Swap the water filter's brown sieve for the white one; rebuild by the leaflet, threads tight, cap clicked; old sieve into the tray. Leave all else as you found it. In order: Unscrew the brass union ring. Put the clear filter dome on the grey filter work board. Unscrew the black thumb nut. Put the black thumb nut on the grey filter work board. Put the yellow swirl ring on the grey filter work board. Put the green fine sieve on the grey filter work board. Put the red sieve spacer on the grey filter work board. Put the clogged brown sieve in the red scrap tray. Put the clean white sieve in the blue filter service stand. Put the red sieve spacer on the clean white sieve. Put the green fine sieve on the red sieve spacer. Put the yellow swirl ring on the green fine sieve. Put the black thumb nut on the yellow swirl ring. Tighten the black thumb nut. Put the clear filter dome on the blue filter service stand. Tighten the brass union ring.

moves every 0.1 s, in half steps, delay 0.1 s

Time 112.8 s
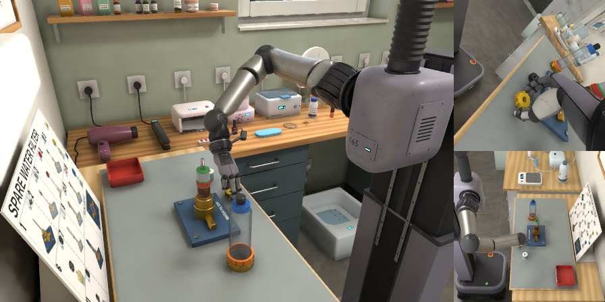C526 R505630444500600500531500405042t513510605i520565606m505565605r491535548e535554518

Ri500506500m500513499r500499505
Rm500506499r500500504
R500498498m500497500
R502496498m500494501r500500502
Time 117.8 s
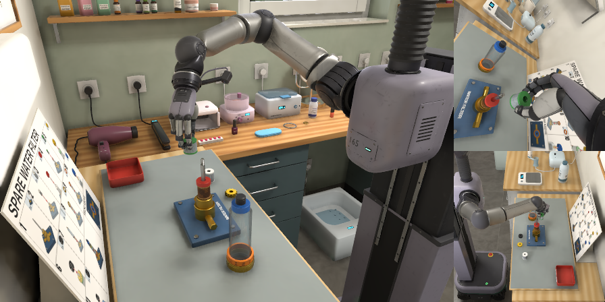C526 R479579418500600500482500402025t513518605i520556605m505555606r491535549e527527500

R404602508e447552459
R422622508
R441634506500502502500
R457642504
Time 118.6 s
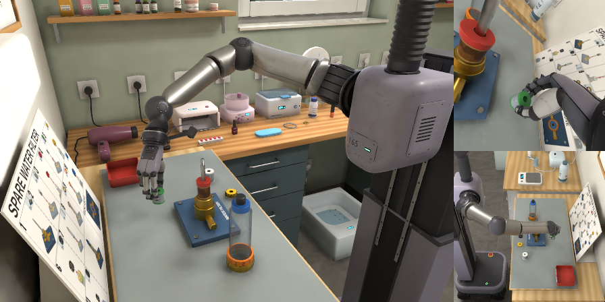C526 R459616420500600500482500402025t513518605i520556606m505555606r491536547e514544489

R502558500
R502534498
R502518498
R502508498
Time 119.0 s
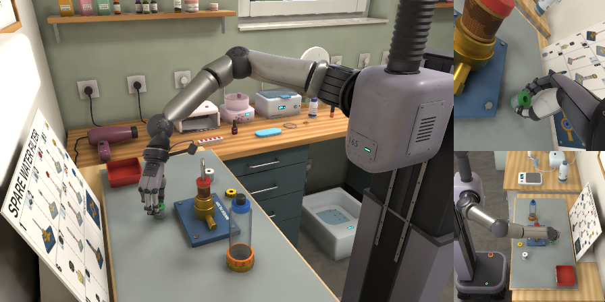C526 R459625420500600500481500402025t513518605i520556606m505555606r491536547e512549487

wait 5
R504500499
hold
hold
hold
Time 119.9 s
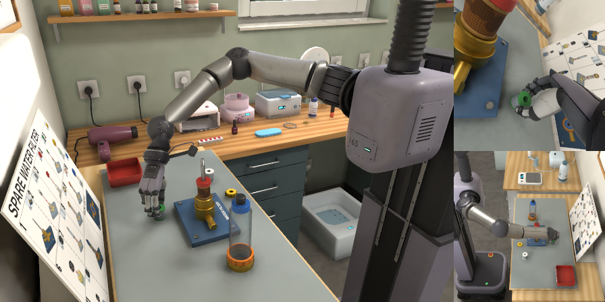C526 R459626420500600500481500402025t512518605i520556606m505555606r491536547e512550487

Rt500506499i500497499m500497499
Rt501500500i500499500m500499500
R502498500t500498500i500502500m500501500
Rt500497500i500503500m500503500
Rt500497500i500504500m500504500
Rt500493500i500509500m500511500r500499502
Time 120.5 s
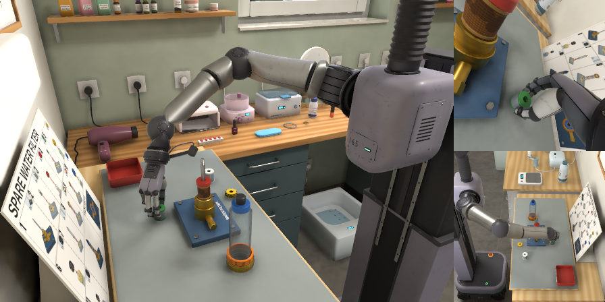C526 R459626420500600500481500402029t512516605i520558606m505557606r491536547e512550487

R502498498t500486500i500516500m500517500r500499504
Ri500516499m500517499r500499504
Rt500492500r500499505
Rr500499504
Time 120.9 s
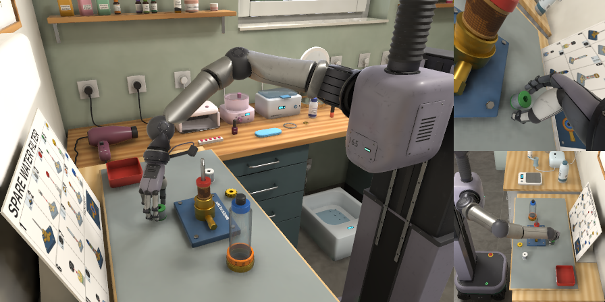C526 R459626420500600500481500402055t512505605i520572606m505572606r491535551e512550487

hold
Rr500500502
hold
R502496498
R502484498
R502466498
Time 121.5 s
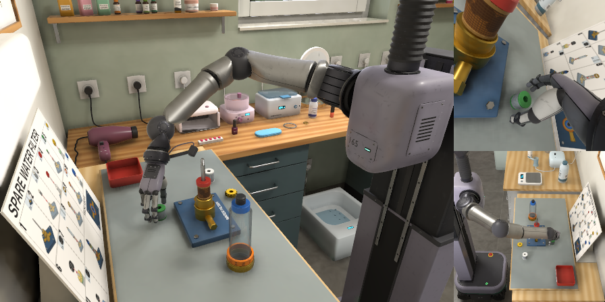C526 R459626420500600500481500402063t512502605i520577605m505577605r491534555e512550487

R504438501
R506410499500498500500
R512384498500494500500e519454521
R521370497500490500500
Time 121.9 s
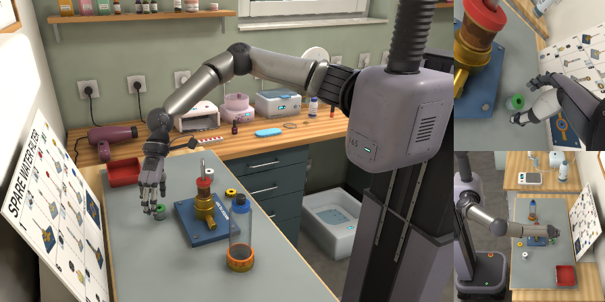C526 R459619420500600500481500402063t512502605i520577605m505577605r491534555e513546488

R533364496500484500500
R547366494500478500500
R565376495502470500500
R582390493502462500500
